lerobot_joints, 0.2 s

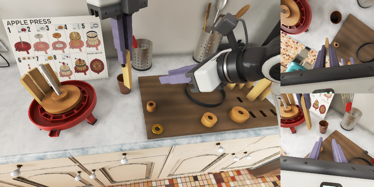R joints 41 31 -22 133 55 -92 15, 476 -85 192, 58 54 -61, 69 -73 1, 34. L joints 123 13 -103 73 -58 95 103, 485 48 255, 1 0 -100, 72 -70 1, 11. Torso joints 385. Base. Head 1 46. Camera 150 1 456, 69 1 -72, 1 -100 0
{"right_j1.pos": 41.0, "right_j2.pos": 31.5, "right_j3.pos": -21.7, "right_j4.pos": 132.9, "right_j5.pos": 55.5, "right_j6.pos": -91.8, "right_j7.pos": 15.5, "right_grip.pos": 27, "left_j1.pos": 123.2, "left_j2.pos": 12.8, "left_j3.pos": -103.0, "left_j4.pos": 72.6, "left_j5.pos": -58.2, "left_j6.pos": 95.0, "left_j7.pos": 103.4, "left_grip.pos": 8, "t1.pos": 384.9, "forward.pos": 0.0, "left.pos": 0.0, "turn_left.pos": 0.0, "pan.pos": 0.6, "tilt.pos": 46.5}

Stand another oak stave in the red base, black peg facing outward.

{"right_j1.pos": 31.3, "right_j2.pos": 39.2, "right_j3.pos": -11.6, "right_j4.pos": 135.2, "right_j5.pos": 58.1, "right_j6.pos": -88.4, "right_j7.pos": 12.8, "right_grip.pos": 27, "left_j1.pos": 125.7, "left_j2.pos": 24.6, "left_j3.pos": -102.8, "left_j4.pos": 88.1, "left_j5.pos": -58.0, "left_j6.pos": 94.2, "left_j7.pos": 104.9, "left_grip.pos": 0, "t1.pos": 384.2, "forward.pos": 0.0, "left.pos": 0.0, "turn_left.pos": 0.0, "pan.pos": 0.5, "tilt.pos": 46.3}
